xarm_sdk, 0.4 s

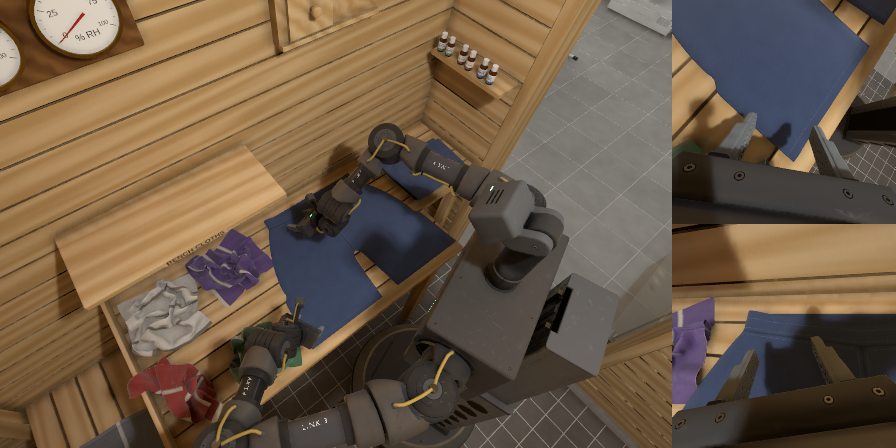R 656 -84 61, 75 -5 -66, -6 -100 0, 67. L 403 199 76, 5 -52 -85, -99 -11 1, 67. Base. Camera 161 459 1189, 28 -45 -85, -83 -56 2
right.set_servo_cartesian([656.5, -84.0, 61.4, 179.6, -48.5, -3.1])
right.set_gripper_position(517)
left.set_servo_cartesian([403.0, 199.3, 75.6, 179.4, -31.6, -83.4])
left.set_gripper_position(518)
base.move(0.0, 0.0, 0.0)

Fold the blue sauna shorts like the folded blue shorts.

right.set_servo_cartesian([704.3, -60.9, 49.8, 180.0, -49.9, -9.9])
right.set_gripper_position(456)
left.set_servo_cartesian([401.2, 202.8, 57.6, 179.5, -37.9, -98.8])
left.set_gripper_position(456)
